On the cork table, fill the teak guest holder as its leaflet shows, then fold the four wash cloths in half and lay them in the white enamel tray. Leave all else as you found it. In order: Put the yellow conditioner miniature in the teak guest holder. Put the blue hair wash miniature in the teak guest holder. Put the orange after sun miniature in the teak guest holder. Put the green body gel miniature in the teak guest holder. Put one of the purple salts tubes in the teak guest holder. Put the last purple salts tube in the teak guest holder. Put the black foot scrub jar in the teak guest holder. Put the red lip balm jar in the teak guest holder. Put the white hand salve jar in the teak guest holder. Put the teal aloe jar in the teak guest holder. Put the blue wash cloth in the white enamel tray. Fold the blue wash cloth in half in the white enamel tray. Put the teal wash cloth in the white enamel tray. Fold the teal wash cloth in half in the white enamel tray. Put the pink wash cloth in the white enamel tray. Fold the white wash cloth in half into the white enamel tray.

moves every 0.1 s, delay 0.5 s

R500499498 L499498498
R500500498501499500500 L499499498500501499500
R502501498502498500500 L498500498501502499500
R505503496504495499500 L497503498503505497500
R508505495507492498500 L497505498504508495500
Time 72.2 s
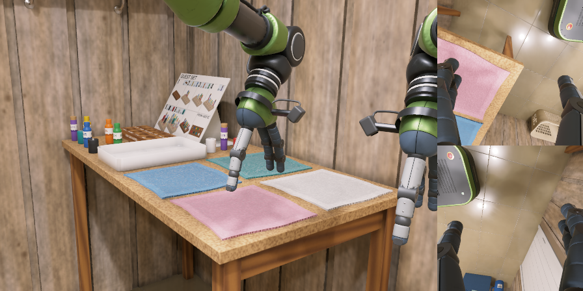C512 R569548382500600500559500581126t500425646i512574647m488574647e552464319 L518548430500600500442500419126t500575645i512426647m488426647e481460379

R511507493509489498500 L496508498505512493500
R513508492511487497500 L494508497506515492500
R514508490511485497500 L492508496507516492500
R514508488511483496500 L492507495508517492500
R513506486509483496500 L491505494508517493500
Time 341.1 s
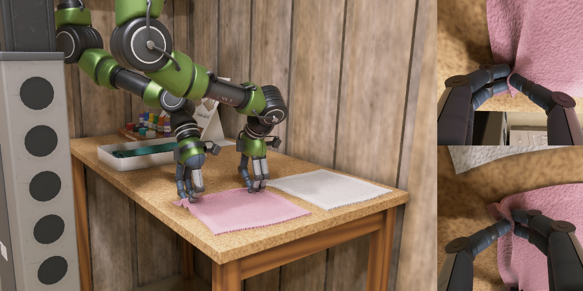C512 R522582511501600498551498414001t500493640i512510643m488511643e462492457 L483582488499600501552501414000t500507640i512491642m488491642e403491536

Rt500497502 Lt500503502i500499501m500499501
R499503500 Lt500499500i500502500m500501500
Rt500501500i500499500m500498500 L498503501t500496499i500504500m500504500
Rt500507497i500493498m500493498 Lt500489495i500509497m500509497
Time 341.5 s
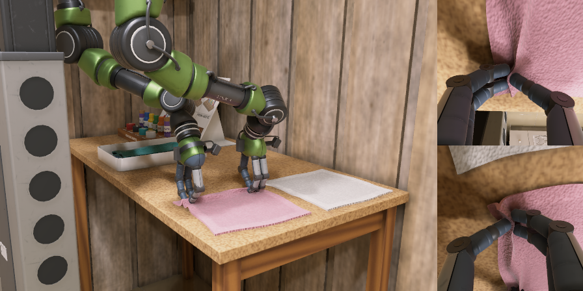C512 R522582511501600499551498414000t500493641i512509644m488510644e462492458 L483582488499600501552501414000t500508641i512491643m488491644e404491536

Rt500514493i500487495m500487495 Lt500483491i500514494m500514494
Rt500517491i500485494m500485494 Lt500482491i500514494m500515494
Rm500485494 Lt500482491i500514494
Ri500485494m500485494 Lm500514494
Rt500517491 Li500514494
Lt500482490
hold
Ri500485493
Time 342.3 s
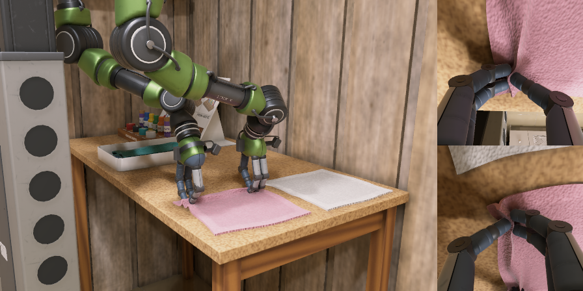C512 R522582511501600498551498414000t500493642i512508644m488509644e462492458 L484582488499600501552501414000t500508642i512493644m488493644e404491536

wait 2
R499499500 L498500501
R499495500 L498495501
R499486500m500485493 L498486501
R499476501500499501500 L498476501
R497467502 L498467502i500514494
R495462504 L496463504
R494460507 L495461506501499500500
R494460509 L494461508
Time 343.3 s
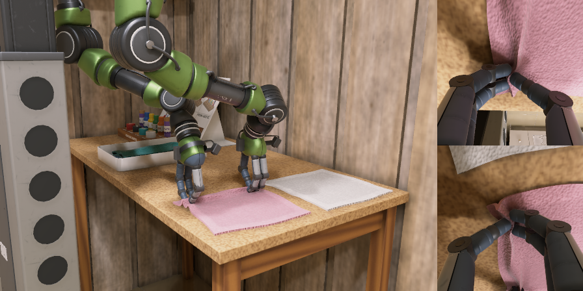C512 R522582511501600498552498414000t500493642i512507644m488508644e462492457 L483582488499600501552501414000t500508642i512493644m488493644e403491536

R494461509 L494461509m500514493
R494461509501499500500 L494461509
R494461510 L494461509
R493461511 L494461510500499500500
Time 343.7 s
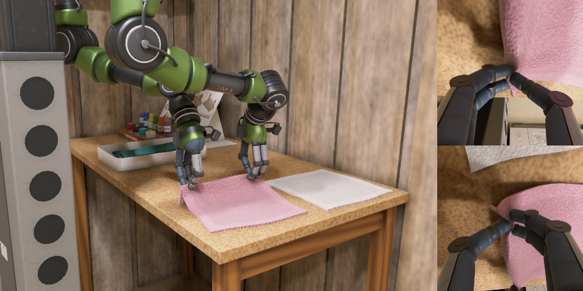C512 R521572512500600498552498415000t500493642i512507644m488508644e459492456 L483572489499600501552501414000t500508642i512493644m488493644e399492538

R492462513500499500500 L493462511
R491462514 L492463513
R491463517 L491464515
R491464518 L491465517500499500500
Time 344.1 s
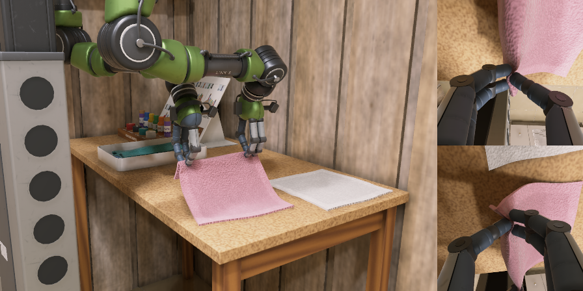C512 R520559515501600498552498415000t500493642i512507644m488508644e457491454 L481559491499600502552502415000t500508642i512493644m488493644e394492541

R490466520500499501500 L491466519
R490467521 L490467520
R490469524500499500500 L490469523501499500500
R491471527500499500500 L491471525
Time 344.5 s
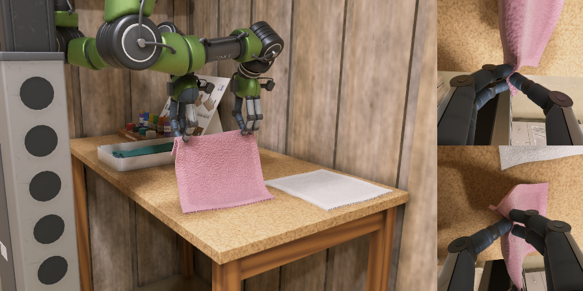C512 R517545519501600499553499415000t500493642i512507644m488508644e457491453 L479545495499600501553501415000t500508642i512494644m488493644e390492542

R491474530 L492474529
R492477531 L493477530
R493481529 L494482528
R495485524 L495486523500499501500
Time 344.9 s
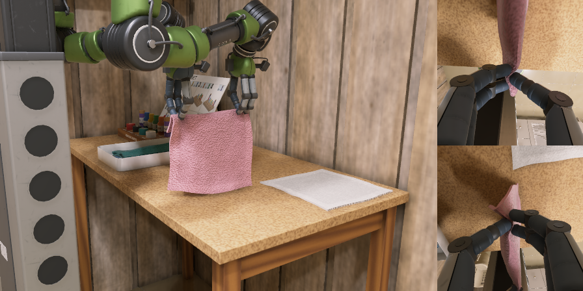C512 R514531526500600499554499416000t500493642i512507644m488508644e461492455 L476531502500600501554501416000t500508642i512494644m488493644e386492544

R496490517 L496490516
R497493510501499500500 L497493510
R498496504
R499498501
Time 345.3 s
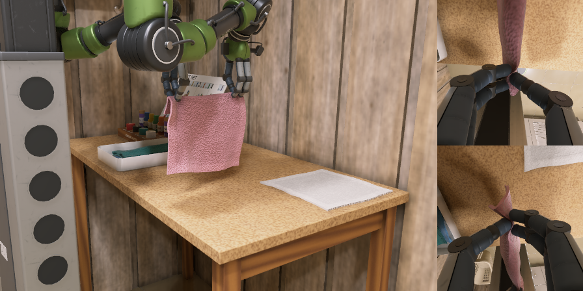C512 R511521537501600499555498417000t500493642i512507644m488508644e467492460 L473521512500600501555501416000t500508642i512494644m488493644e383492544

hold
hold
hold
hold
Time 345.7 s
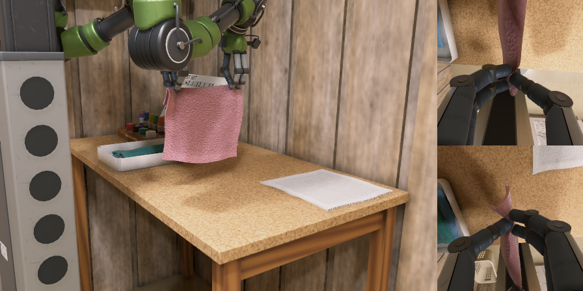C512 R509517544500600499555499417000t500493642i512507644m488508644e471492465 L471517519499600501555501417000t500508642i512494644m488493644e382492543

hold
R499500499
hold
L499500499
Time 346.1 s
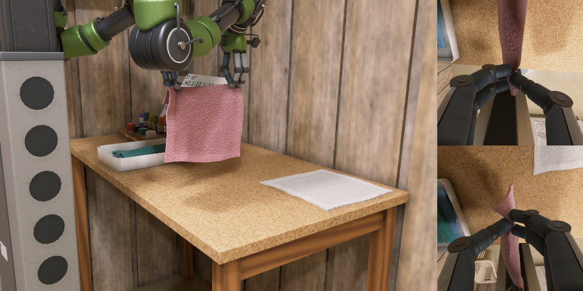C512 R509517544500600499556499417000t500493642i512507644m488508644e471492465 L471517520499600501555502417000t500508642i512494644m488493644e382492543

hold
hold
B500503500
B501512500
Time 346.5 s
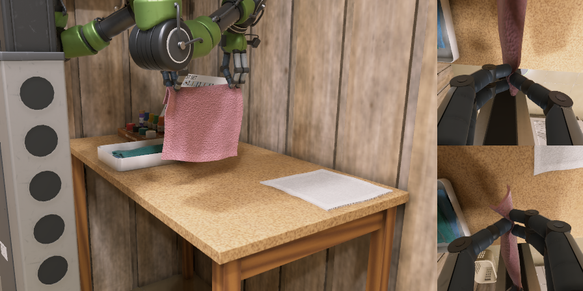C512 R509517544500600499556499417000t500493642i512507644m488508644e471492465 L471517520499600501555502417000t500508642i512494644m488493644e382492543

B502524501
L497499503500500499500 B503537502
L495499505 B504547503
B505555503
